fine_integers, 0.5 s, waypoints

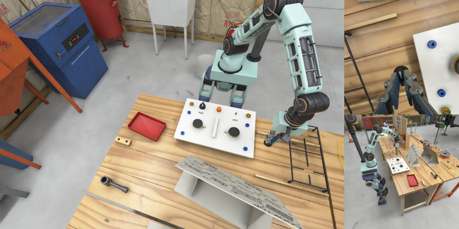R 492 244 993, -2 -2 -100, 1 -100 2, 11. Base. Camera 934 -41 1717, -52 -22 -82, -31 95 -6
49157,24423,99270,31258,117,-294,1135,0,0,0

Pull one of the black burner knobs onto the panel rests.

49985,25152,90560,31377,157,-57,900,11,2,-2
